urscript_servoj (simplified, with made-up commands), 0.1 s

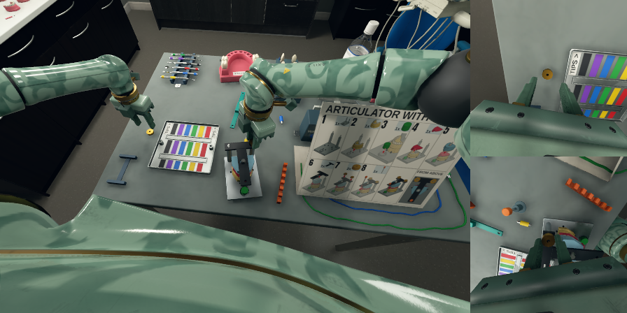R joints 92 -1 -112 78 -109 80 -75, 432 50 122, -1 0 -100, -76 -65 0, 25. L joints 67 64 -86 83 104 -82 44, 446 444 64, -1 0 -100, 1 -100 0, 46. Torso joints 432. Base. Head 15 60. Camera 102 18 593, 48 13 -87, 26 -97 0
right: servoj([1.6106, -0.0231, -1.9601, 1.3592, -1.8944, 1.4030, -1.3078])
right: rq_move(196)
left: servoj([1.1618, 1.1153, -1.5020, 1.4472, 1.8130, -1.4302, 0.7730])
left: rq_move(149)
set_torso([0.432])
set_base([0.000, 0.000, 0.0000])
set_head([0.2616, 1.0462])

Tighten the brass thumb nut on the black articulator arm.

right: servoj([1.6100, -0.0228, -1.9606, 1.3613, -1.8951, 1.4023, -1.3057])
right: rq_move(220)
left: servoj([1.1618, 1.1158, -1.5021, 1.4482, 1.8127, -1.4301, 0.7735])
set_base([0.000, 0.000, 0.0002])
set_head([0.2610, 1.0449])
